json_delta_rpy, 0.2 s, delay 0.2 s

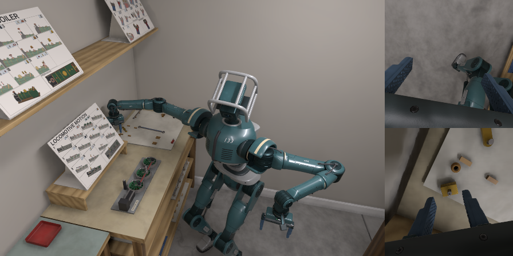R 296 -745 69, 0 0 -100, -96 28 0, 43. L 189 420 33, 0 0 -100, 42 -91 0, 110. Base. Camera 1050 703 1107, -61 -59 -54, -71 71 2

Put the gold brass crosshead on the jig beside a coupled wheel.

{"right": {"position": {"x": -0.2, "y": -0.1, "z": -7.2}}}
